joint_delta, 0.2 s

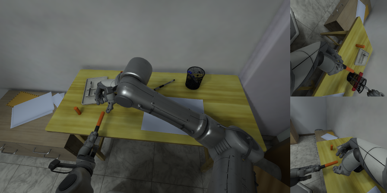R joints 46 34 -46 126 64 -71 40, 495 40 165, -32 29 -90, 64 77 1, 39, tips 14 23 134, 25 79 135, 7 79 135, -11 79 131. L joints -1 15 -70 122 -52 -100 -143, 412 86 58, 100 -6 -6, 2 -50 86, 4, tips 17 -39 134, 26 -59 135, 7 -60 136, -11 -46 60. Torso joints 652. Base. Camera 199 -199 627, 61 14 -78, 16 -99 -6

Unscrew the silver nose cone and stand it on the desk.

R524499477500507499427500t500500500i500499500m500500500r500500500 L496506500483504516519496t498484494i498506497m499512493r500501500 B500500500
